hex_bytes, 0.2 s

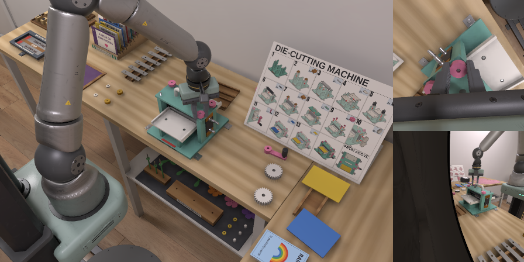R -28 839 829, 0 100 0, -96 0 -27, 24. Camera 981, -4 74 67, 100 5 0

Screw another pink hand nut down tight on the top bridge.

800800800800801A84DEE
